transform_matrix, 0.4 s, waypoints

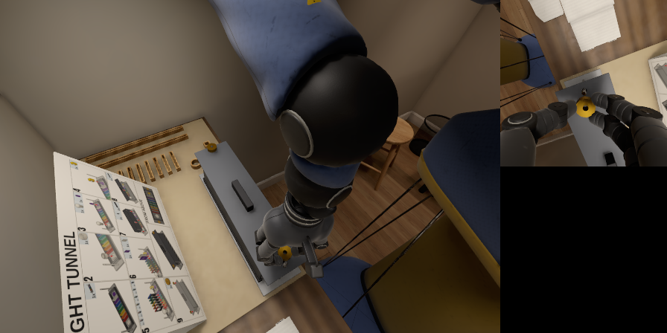R 450 -56 183, 1 0 -100, 100 -3 1, 18, tips 0 -21 176, 15 20 178, -15 19 178. Base. Camera 549 94 663, -9 -62 -78, -99 13 1
matrix: 0.035 0.999 0.005 0.450 0.999 -0.035 -0.005 -0.056 -0.005 0.005 -1.000 0.183; gripper: 0.018; thumb: 0.000 -0.021 0.176; index: 0.015 0.020 0.178; middle: -0.015 0.019 0.178
base: 0.000 0.000 0.000

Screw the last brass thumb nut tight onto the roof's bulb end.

matrix: 0.037 0.999 0.008 0.451 0.999 -0.037 0.001 -0.058 0.001 0.008 -1.000 0.183; gripper: 0.003; thumb: 0.000 -0.002 0.169; index: 0.015 0.005 0.173; middle: -0.015 0.004 0.173
